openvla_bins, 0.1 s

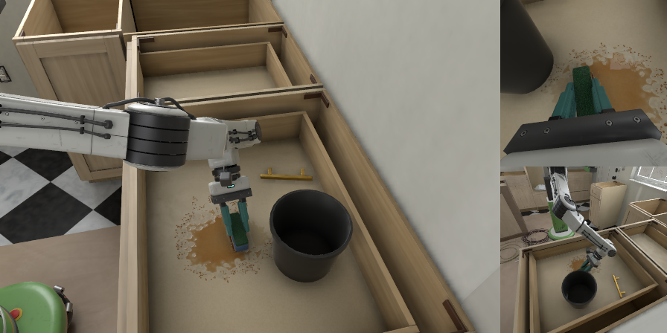R -31 152 883, 19 98 6, -96 20 -20, 31. Camera 779, 2 -69 -73

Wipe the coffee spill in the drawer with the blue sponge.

111 134 122 128 128 128 57
